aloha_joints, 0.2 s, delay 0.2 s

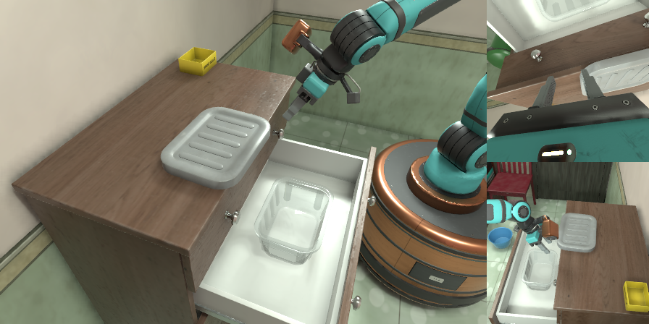R joints 3 -2 115 -27 45 60, 693 -102 373, 38 -34 -86, 73 68 6, 50. Camera 1082 500 816, -30 -69 -66, -92 39 1
[0.049, -0.036, 2.012, -0.463, 0.789, 1.051, 0.45]

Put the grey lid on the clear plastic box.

[0.097, 0.087, 1.769, -0.427, 0.916, 0.938, 0.45]
